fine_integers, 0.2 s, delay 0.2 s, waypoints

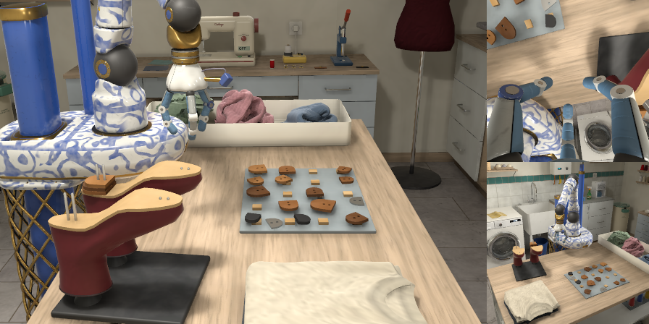R 275 -252 255, -1 -1 -100, -69 -73 1, 55, tips 0 -36 147, 30 18 147, -31 18 147. Base. Camera 436 -1460 637, -3 93 -36, 100 3 -2
27485,-25206,25502,29092,-11587,-26,5485,0,-3551,14657,3041,1789,14671,-3061,1794,14687,0,0,0

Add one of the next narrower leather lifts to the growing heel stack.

35244,-15998,21502,31100,-4054,52,5545,0,-3577,14664,3074,1828,14681,-3089,1823,14696,55,2,-6
